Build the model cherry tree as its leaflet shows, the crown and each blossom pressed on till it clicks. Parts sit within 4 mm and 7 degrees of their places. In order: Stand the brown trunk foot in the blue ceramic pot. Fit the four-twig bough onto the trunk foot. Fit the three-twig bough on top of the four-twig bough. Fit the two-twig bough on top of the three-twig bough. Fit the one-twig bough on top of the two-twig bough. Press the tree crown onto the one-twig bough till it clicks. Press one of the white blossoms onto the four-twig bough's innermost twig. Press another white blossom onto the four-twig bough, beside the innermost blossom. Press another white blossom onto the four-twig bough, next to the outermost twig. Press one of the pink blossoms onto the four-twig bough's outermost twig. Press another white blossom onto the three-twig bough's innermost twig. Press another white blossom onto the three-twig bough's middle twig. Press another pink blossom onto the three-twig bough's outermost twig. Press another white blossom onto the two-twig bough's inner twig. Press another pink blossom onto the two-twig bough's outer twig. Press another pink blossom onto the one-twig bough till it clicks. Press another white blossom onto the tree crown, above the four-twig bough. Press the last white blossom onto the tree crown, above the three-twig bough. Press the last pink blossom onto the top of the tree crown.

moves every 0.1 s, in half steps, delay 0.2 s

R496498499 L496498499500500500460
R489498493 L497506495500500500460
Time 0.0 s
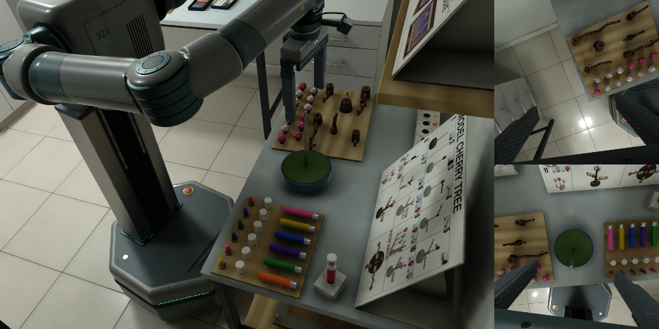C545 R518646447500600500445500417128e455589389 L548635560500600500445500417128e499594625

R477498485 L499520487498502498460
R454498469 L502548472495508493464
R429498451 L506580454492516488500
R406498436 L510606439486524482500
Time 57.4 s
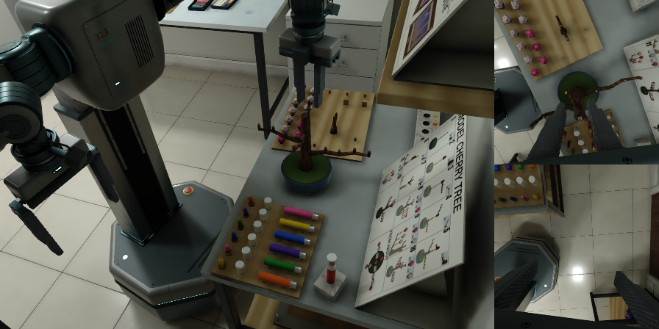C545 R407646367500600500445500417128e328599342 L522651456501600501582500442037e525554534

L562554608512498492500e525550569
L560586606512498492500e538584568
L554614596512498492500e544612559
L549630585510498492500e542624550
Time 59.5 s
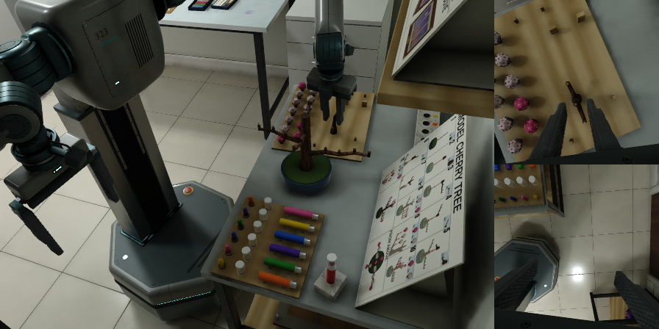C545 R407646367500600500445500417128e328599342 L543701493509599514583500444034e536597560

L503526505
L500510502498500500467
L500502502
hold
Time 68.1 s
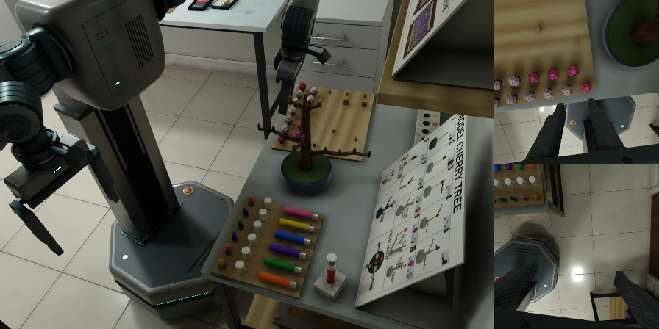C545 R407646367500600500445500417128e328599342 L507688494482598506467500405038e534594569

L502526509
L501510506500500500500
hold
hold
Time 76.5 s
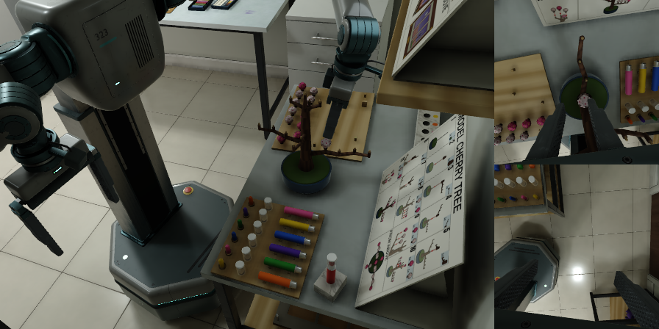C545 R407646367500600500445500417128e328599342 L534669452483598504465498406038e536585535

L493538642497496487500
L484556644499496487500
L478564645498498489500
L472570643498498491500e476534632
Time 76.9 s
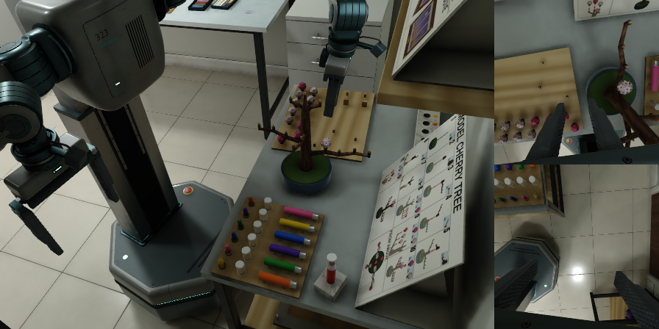C545 R407646367500600500445500417128e328599343 L536671471490599502467499406038e535584553

L470570643498498491500
L469568639
L470564635499498494500
L474556617
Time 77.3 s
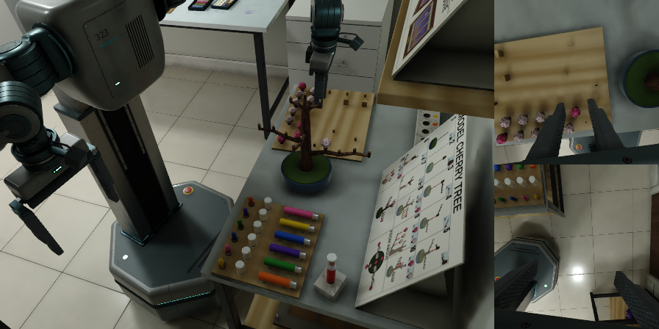C545 R407646367500600500445500417128e328599342 L532683495496600501468499405038e531590576

L478548600501500496500
L484534572500500498500
L489524547500500498500
L494512525
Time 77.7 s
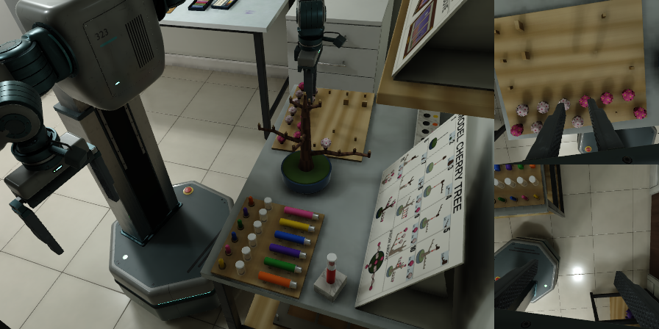C545 R407646367500600500445500417128e328599342 L527693516499600500469500405038e524597596

hold
hold
hold
L500514500
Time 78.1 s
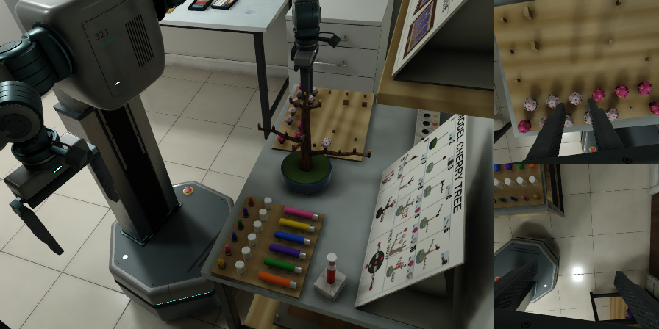C545 R407646367500600500445500417128e328599342 L526696522500600500469500405038e520599602

L502532500
L502556500500500498500
L502568500e512534482
L502564502
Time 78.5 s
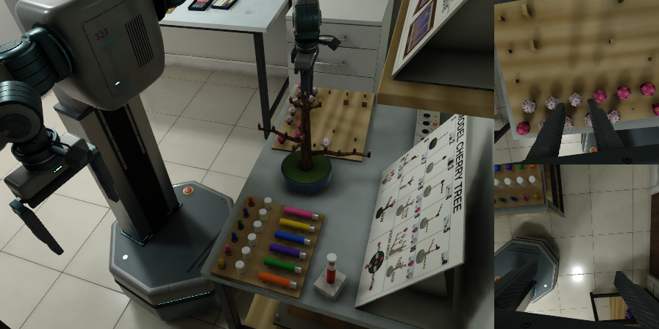C545 R407646367500600500445500417128e328599342 L526699522500600500469500405038e521600601

L500548502
L500526502
L498512502500500500462
hold
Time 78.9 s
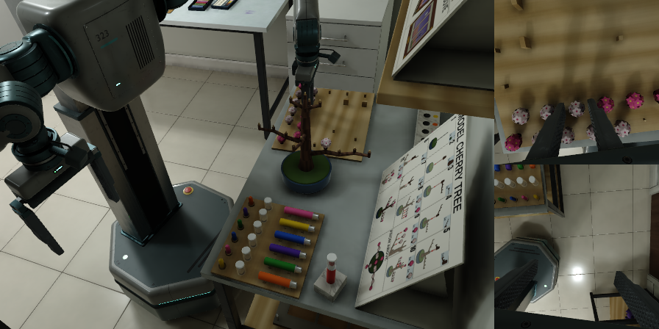C545 R407646367500600500445500417128e329599342 L526710522501600500469501405038e523605598

hold
hold
L500496500
L500484500
L500470498
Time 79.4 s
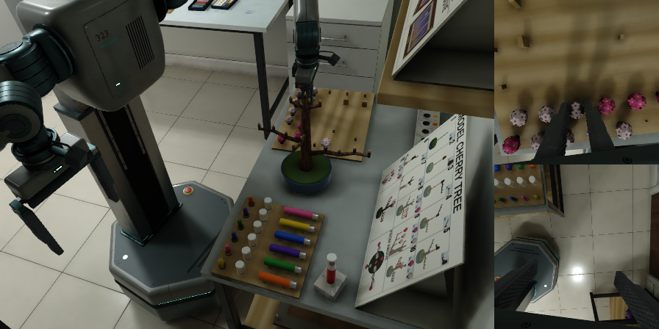C545 R407646367500600500445500417128e329599342 L526710522500600501469501405025e523606598

L503454488
L504442474
L513428452500498500500
L521416427500494500500
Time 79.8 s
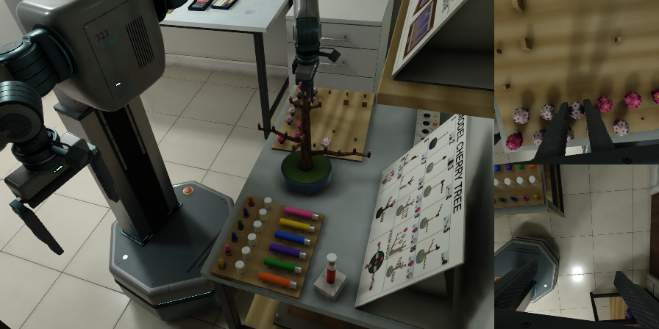C545 R407646367500600500445500417128e329599342 L527705521501600500469501405025e523604598

L531406407500490500500e538450422
L537398391500488500500
L539398382500488500500
L536404375500486500500
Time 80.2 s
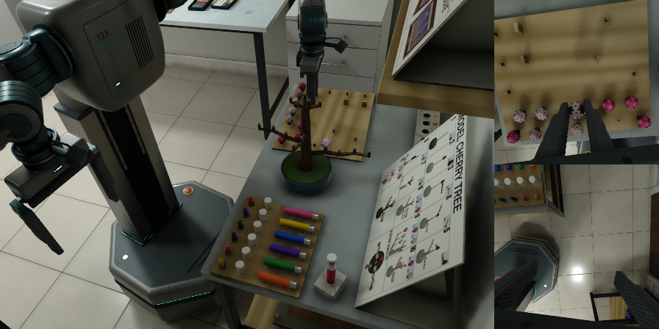C545 R407646367500600500445500417128e329599342 L530694511501600501471501404025e526599591

L532414366498486500500e531450372
L526422358498486500500
L517436352498486500500
L510448346498488500500
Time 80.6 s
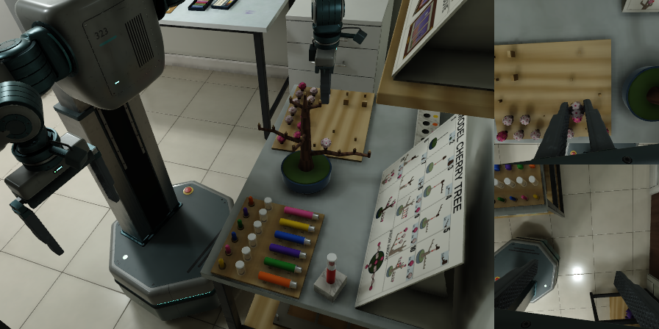C545 R407646367500600500445500417128e328599342 L538676487500600501480501402025e534588567

L500462344498490500500
L495474349498492500500e498486346
L489484366498494500500
L491492387
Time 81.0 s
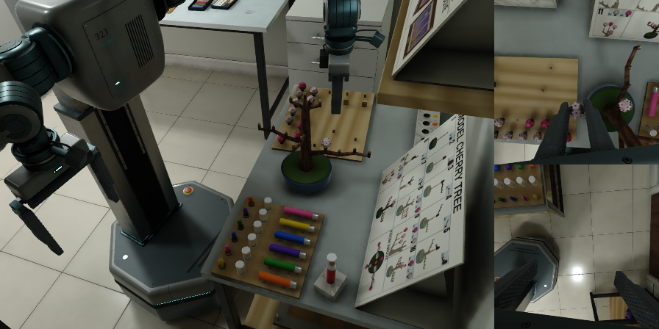C545 R407646367500600500445500417128e328599342 L540668461500600501487501401025e536584541

L489498420
L493504449498498498500
L496504474
hold
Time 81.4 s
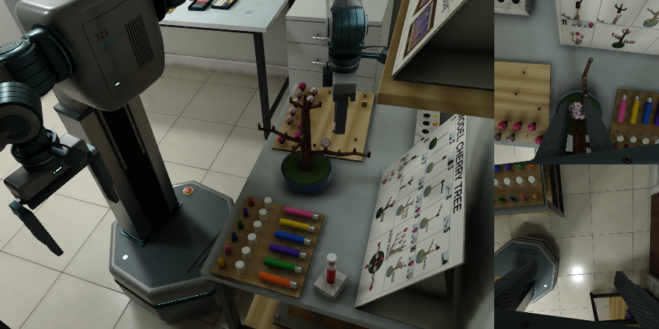C545 R407646367500600500445500417128e328599342 L538667443500600501489501401025e534584526

hold
hold
L499498504
hold
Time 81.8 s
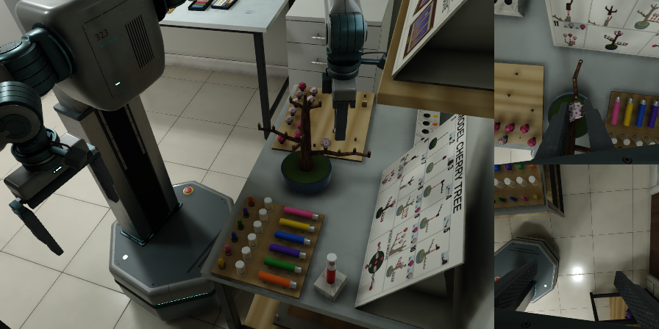C545 R407646367500600500445500417128e328599342 L538667440500600500490500401025e534584524

hold
hold
L501498504
hold
L501498504
hold
L499498504
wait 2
L500510502
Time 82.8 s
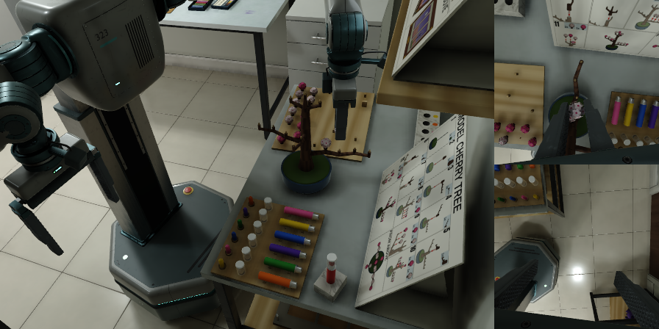C545 R407646367500600500445500417128e328599342 L538667441500600500490500401025e534584524

L500522502502500500500
L502532502
L502534502502500500500
L502534502
L500532502
